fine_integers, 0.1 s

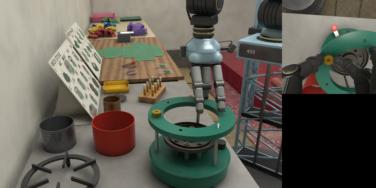R 607 -30 203, 0 0 -100, 66 75 1, 20, tips 0 -24 176, 30 101 174, 0 20 177, -30 101 174. Base. Camera 1301 381 540, -66 -64 -39, -68 73 -3
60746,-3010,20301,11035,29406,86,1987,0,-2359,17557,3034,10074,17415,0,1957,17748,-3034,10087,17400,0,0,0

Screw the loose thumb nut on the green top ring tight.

60685,-2940,20389,17117,26288,210,541,0,-1281,17220,3034,9926,17499,0,294,17150,-3034,9939,17484,-2,0,0
